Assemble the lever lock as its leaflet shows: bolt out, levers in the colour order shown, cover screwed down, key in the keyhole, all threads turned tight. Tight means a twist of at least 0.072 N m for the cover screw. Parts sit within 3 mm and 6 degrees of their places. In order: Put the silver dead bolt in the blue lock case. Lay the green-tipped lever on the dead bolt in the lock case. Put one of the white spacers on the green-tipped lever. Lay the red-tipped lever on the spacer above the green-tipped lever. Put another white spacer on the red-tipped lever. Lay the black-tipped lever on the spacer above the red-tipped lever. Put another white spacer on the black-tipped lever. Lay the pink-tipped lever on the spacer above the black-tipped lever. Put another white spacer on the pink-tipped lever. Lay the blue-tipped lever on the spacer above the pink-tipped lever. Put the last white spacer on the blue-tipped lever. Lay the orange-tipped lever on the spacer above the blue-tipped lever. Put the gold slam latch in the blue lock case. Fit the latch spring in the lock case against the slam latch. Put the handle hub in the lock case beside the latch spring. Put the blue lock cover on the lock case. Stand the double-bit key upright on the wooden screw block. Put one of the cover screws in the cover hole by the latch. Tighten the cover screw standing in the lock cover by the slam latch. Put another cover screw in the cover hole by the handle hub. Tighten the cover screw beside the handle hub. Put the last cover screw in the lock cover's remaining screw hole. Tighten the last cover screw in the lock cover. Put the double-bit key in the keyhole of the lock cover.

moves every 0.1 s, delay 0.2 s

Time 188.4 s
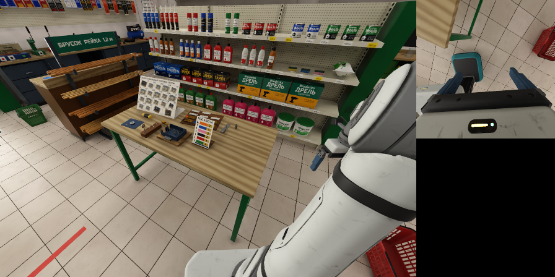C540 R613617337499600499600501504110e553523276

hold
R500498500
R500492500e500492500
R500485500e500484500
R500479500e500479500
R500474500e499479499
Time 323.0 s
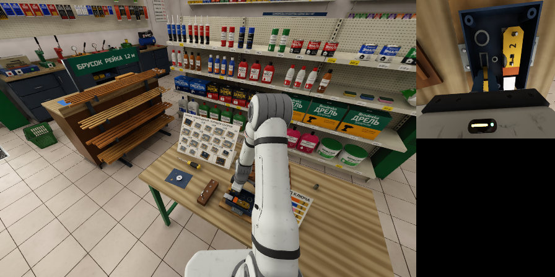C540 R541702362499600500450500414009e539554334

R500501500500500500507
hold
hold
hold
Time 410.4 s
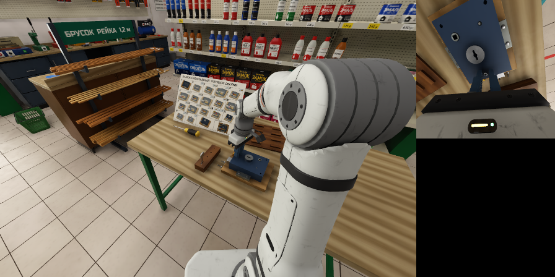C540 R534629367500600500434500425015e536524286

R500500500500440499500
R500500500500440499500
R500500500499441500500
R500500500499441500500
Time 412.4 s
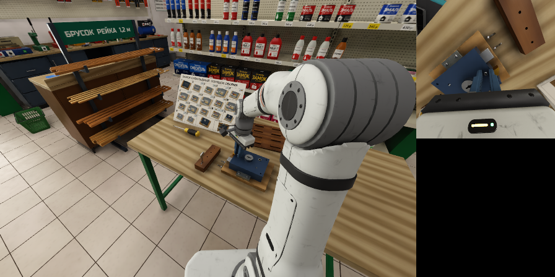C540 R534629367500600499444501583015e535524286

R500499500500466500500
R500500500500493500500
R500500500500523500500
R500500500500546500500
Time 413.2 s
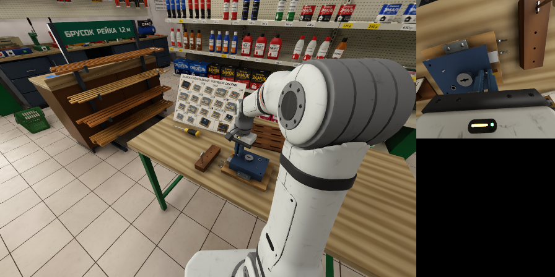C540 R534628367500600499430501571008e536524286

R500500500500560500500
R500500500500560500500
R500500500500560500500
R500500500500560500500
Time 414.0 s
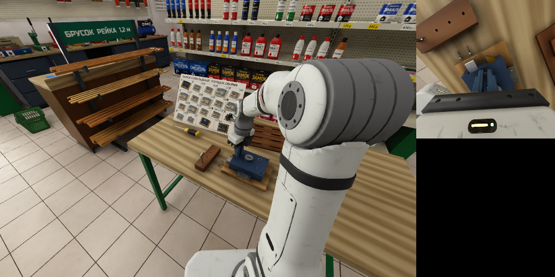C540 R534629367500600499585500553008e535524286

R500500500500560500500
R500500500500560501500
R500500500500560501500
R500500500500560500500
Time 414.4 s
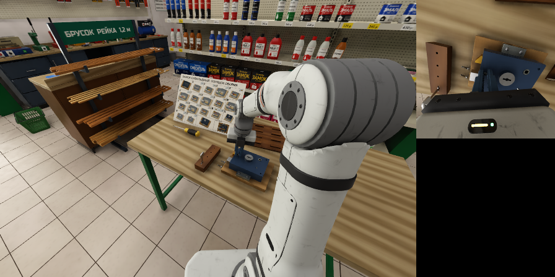C540 R534629367500600499595499468008e535524286

R500500500500560500500
R500500500500559500500
R500500500500559500500
R500500500500560500500
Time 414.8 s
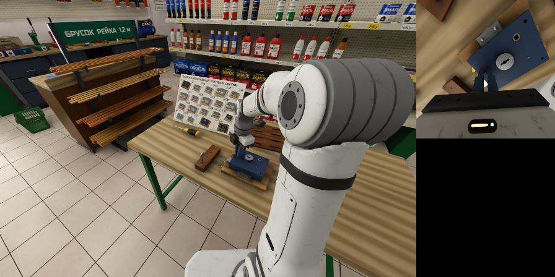C540 R534629367500600499534499406008e536524286

R500500500501560500500
R500500500501560500500
R500500500500560500500
R500500500500556500500
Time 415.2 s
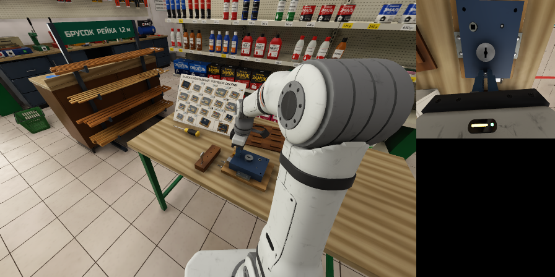C540 R534629367500600499448499414008e536524286

R500500500500535500500
R500500500500513500500
hold
hold
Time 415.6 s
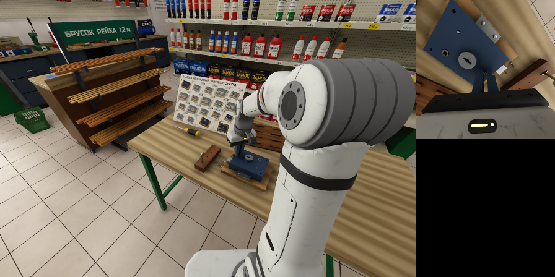C540 R534629367500600499404500472008e536524286

R500500500500498500510
R500500500500494500507
R500500500500475500500
R500500500500454500500
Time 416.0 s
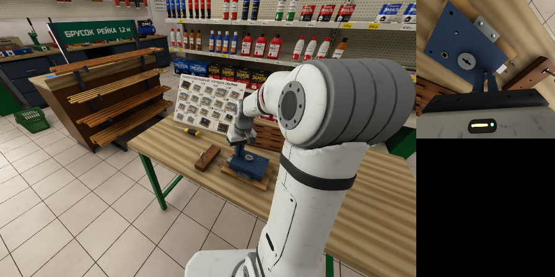C540 R534629367500600499404500473008e536524286

R500500500500444500500
R500500500500441500500
R500500500500440500500
R500500499500440500500
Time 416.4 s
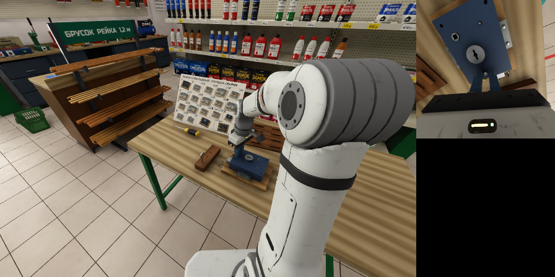C540 R534629367500600499434500425015e535524286

R500499499500440500500
R500499500500440500500
R500500500500440500500
R500501500500441500500
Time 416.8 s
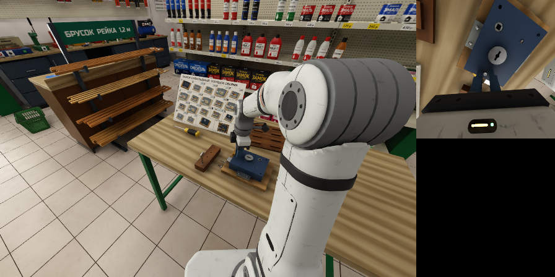C540 R534629367500600500517500401015e536524286

R500500500500441500500
R500500500500440499500
R500500500500440499500
R500500500500440500500
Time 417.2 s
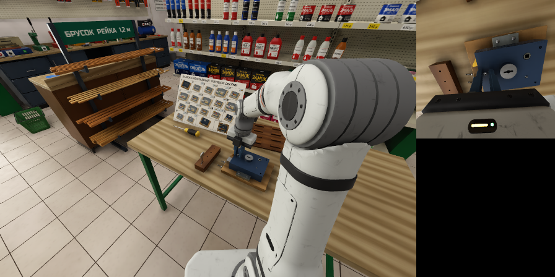C540 R534629367500600500587500451015e536524286

R500499500499440500500
R500499500500440500500
R500500500500440500500
R500500500500440499500
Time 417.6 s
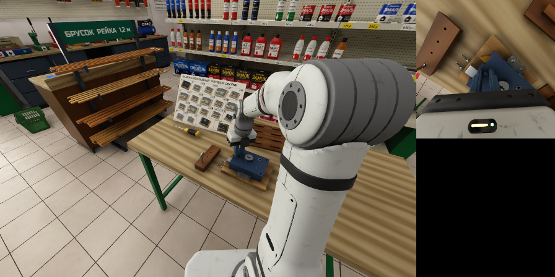C540 R534629367500600499593501537015e535524286

R500500500500441499500
R500500500500441500500
R501500500500440500500
R500500500500440500500
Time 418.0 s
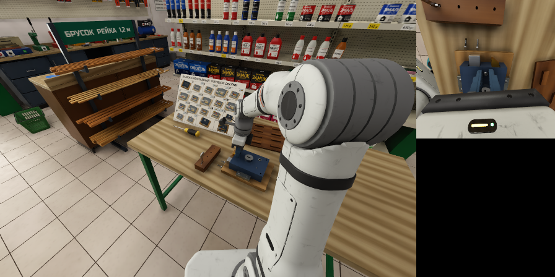C540 R534629367500600499529501596015e536524286

R500499500500440500500
R500499500500440500500
R500500500500440500500
R500500500500445500485
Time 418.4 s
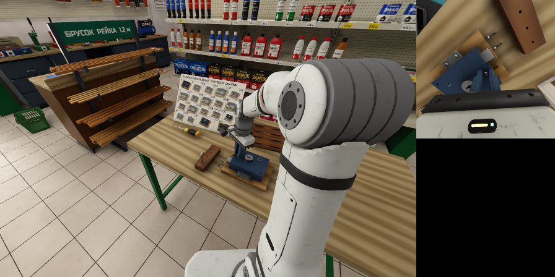C540 R534629367500600499444501583015e536524286

R500500500500466500500
R500500500500493500500
R500500500500523500500
R500500500500546500500
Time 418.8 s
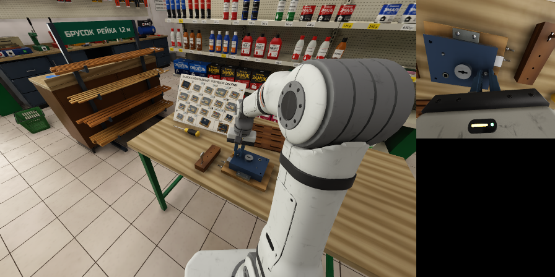C540 R534629367500600499403500524009e535524286

R500500500500557500500
R500500500500559500500
R500500500500559500500
R500500500500560500500
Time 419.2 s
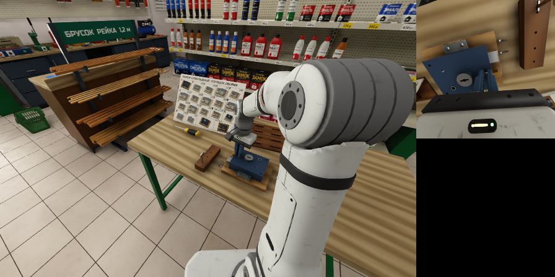C540 R534629367500600499430501572008e535524286

R500500500500560500500
R500500500501560500500
R500500500501560500500
R500500500500560500500
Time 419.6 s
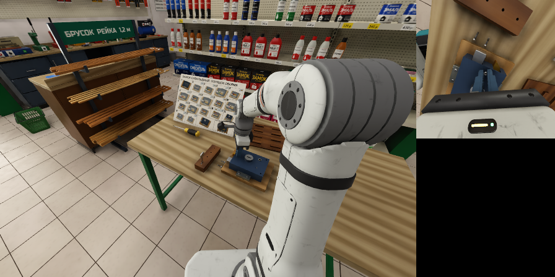C540 R534629367500600499512501599008e536524286

R500500500500560500500
R500500500500560500500
R500500500500559501500
R500500500500559501500
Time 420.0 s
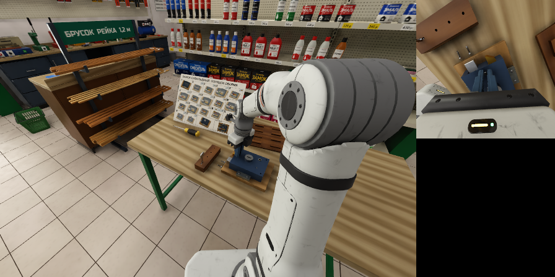C540 R534629367500600499585500553008e535524286

R500500500500560500500
R500500500500560500500
R500500500500560500500
R500500500500560500500
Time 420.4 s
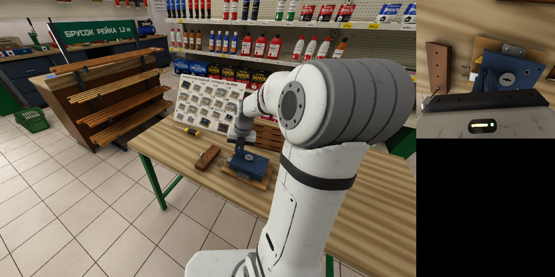C540 R534629367500600499595500468008e536524286

R500500500500560500500
R500500500500560500500
R500500500500560500500
R500500500501560500500
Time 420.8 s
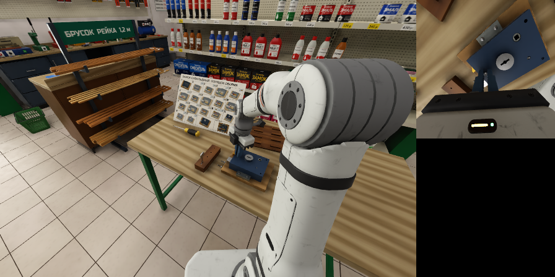C540 R534629367500600499534499406008e535524286

R500500500501559500500
R500500500500559500500
R500500500500560500500
R500499500500556500500
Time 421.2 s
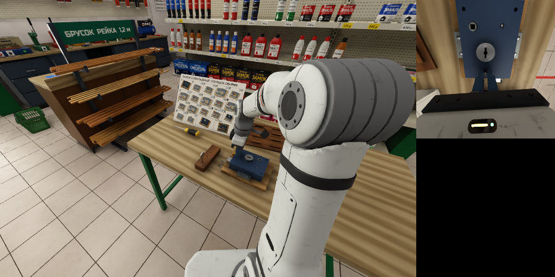C540 R534629367500600499448500414008e535524286

R500499500500535500500
R500499499500513500500
hold
hold
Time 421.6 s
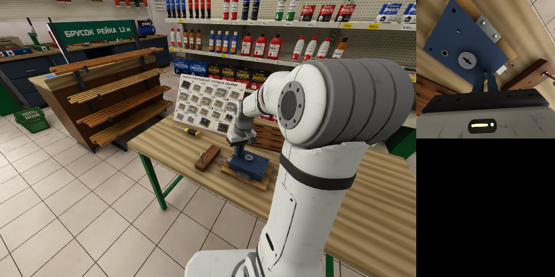C540 R534629367500600499404500472008e535524286

R500499499500499500510
R500499499500494500507
R500499500500474500500
R500500500500454500500
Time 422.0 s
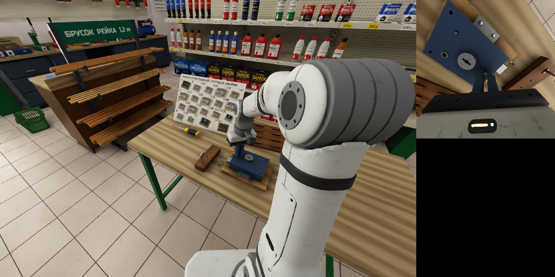C540 R534629367500600499404500473010e535524286

R500501500500444500500
R500500500500441500500
R500499500500440500500
R500500500500440500500
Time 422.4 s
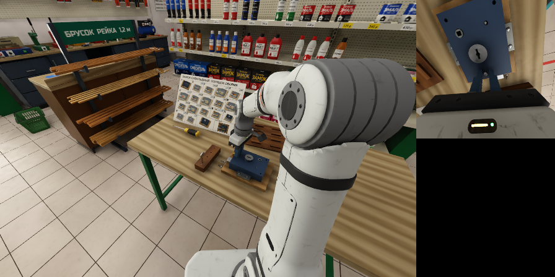C540 R534629367500600499442500418015e536524286

R500500500500440500500
R500500500500440500500
R500500500500441500500
R500500500500441500500
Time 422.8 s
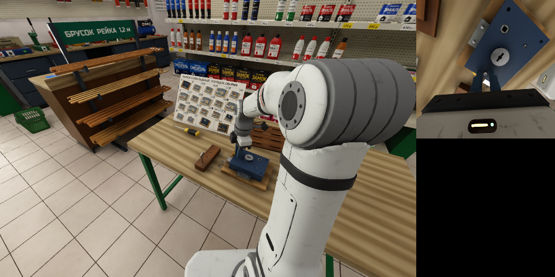C540 R534629367500600500528500404015e536524286

R500500500500440499500
R500500500500440499500
R500499499500440500500
R500499500500440500500
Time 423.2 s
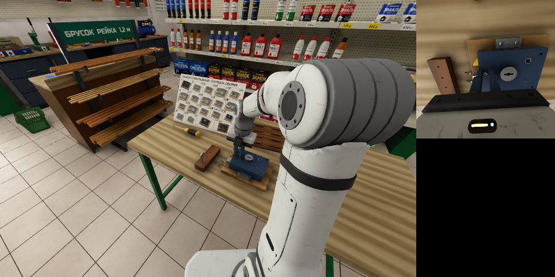C540 R534629367500600500592500461015e536524286

R500500500500440500500
R500500500500440499500
R500500500500440499500
R500500500500440500500
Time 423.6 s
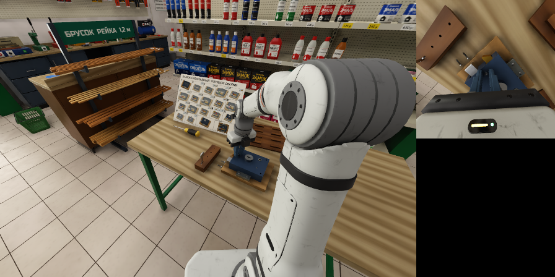C540 R534629367500600500588501547015e536524286

R500500500500441500500
R500500500500441500500
R500500500500440499500
R500500500500440499500
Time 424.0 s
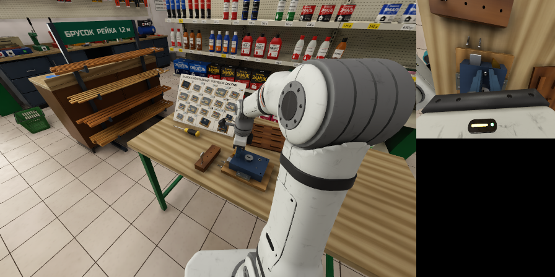C540 R534629367500600500519501598015e536524286

R500499500500440500500
R500499499500440500500
R500500500500440500500
R500500500500445500485
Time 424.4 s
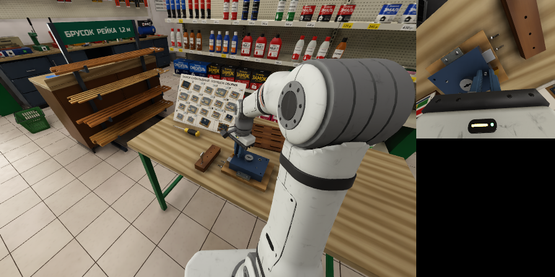C540 R534629367500600499435500576015e535524286

R500500500500466500500
R500500500500493500500
R500500500500523500500
R500500500500546500500
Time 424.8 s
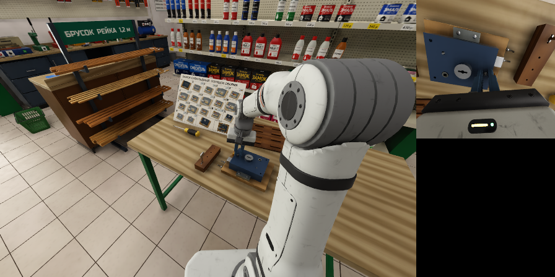C540 R534629367500600499403500523009e535524286

R500500500500557500500
R500500500500559500500
R500500500500560500500
R500500500500560500500
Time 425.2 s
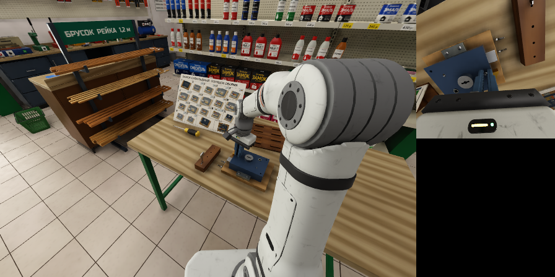C540 R534629367500600499438501579008e535524286

R500500500500560500500
R500500500500560500500
R500500500500560500500
R500500500500559500500
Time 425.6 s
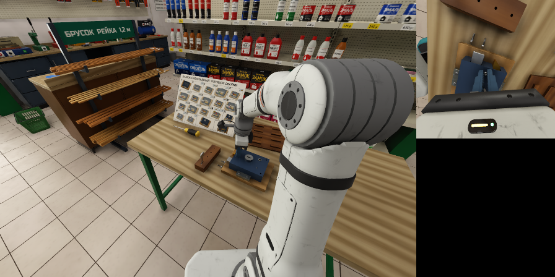C540 R534629367500600499523501597008e535524286

R500499499500559500500
R500499499500560500500
R500499499500560500500
R500499499500560500500
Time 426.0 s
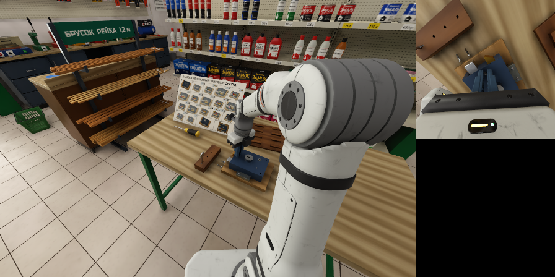C540 R534629367500600499590500544008e535524286

R500499499500560500500
R500499499500560500500
R500499499500560500500
R500499499500560500500
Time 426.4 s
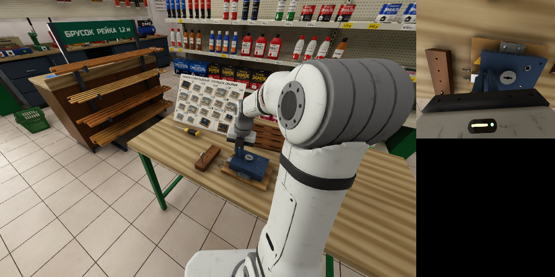C540 R534629367500600499590499457008e535524286

R500499499500559501500
R500499499500559500500
R500499500500560500500
R500499500500560500500
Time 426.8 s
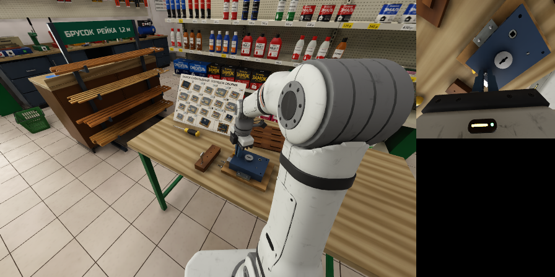C540 R534629367500600499524499403008e536524286

R500499500501560500500
R500499500501560500500
R500499500500560500500
R500499500500556500500
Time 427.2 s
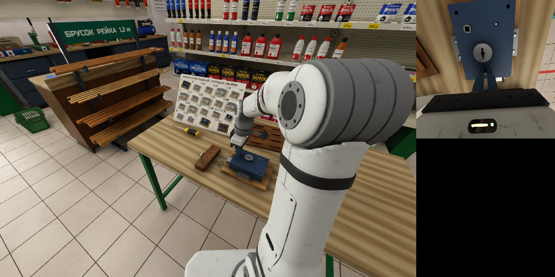C540 R534629367500600499439499421008e536524286

R500499500500535500500
hold
R500499500500502500500
hold
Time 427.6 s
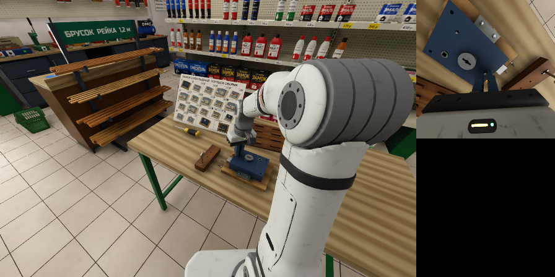C540 R534629367500600499404500473008e536524286

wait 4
R500498500
hold
hold
R500498500500499500510
R500498500501494500507
R500498500501477500500
R500499500500459500500
R500500500499449500500
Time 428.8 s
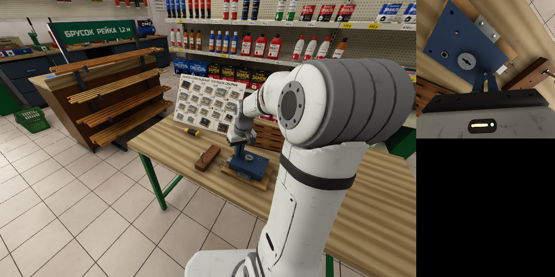C540 R534629367500600499405500470010e536524286

R500500500500446500500
R500500500500446500500
R500500500500446500500
R500500500500446500500
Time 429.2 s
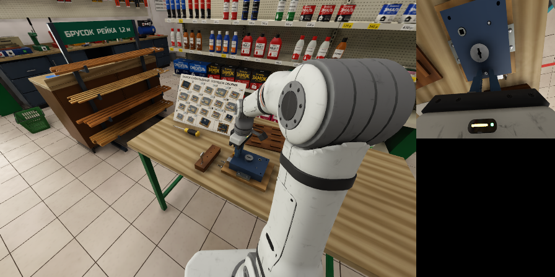C540 R534629367500600499446499416015e536524286

R500500499500446500500
R500500500500445500500
R500500500500445500500
R500500500500446500500
